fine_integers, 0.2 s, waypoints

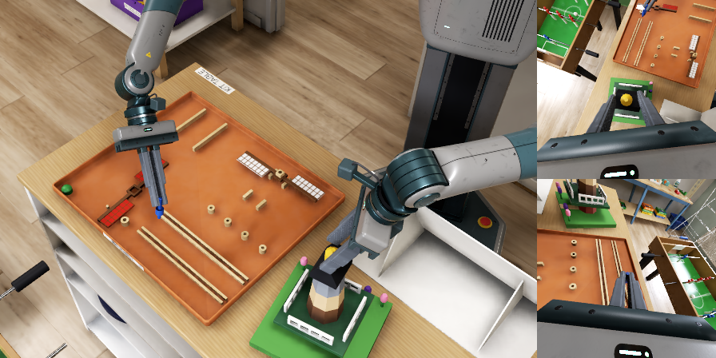R 681 -532 926, 61 47 -63, 74 -63 24, 7. L 768 -124 1078, 5 -41 -91, -99 -13 0, 50. Base. Camera 1408 9 2042, -60 -24 -77, -38 93 1
68141,-53218,92594,-23973,-12728,-12687,655,76764,-12373,107763,21220,-18662,4489,5038,0,0,0

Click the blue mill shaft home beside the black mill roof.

67591,-45819,95454,-22184,-15370,-15123,45,76794,-12418,107762,21223,-18663,4466,1438,0,-5,-1
